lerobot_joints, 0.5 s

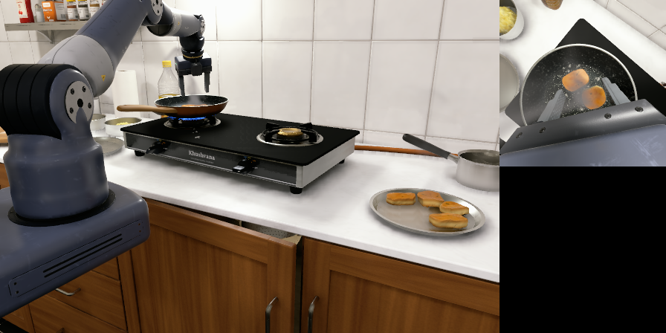R joints -24 68 24 9 66 143, 730 328 1060, 28 27 -92, 84 -54 9, 73. Torso joints 590. Base. Camera -238 -602 1242, 76 56 -33, 58 -81 -1
{"j1.pos": -23.7, "j2.pos": 68.1, "j3.pos": 24.0, "j4.pos": 8.7, "j5.pos": 66.5, "j6.pos": 143.4, "grip.pos": 66, "t1.pos": 590.0, "forward.pos": 0.0, "left.pos": 0.0, "turn_left.pos": 0.0}

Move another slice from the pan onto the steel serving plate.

{"j1.pos": -25.3, "j2.pos": 73.8, "j3.pos": 14.3, "j4.pos": 9.6, "j5.pos": 70.4, "j6.pos": 154.6, "grip.pos": 66, "t1.pos": 590.1, "forward.pos": 0.0, "left.pos": 0.1, "turn_left.pos": 0.0}
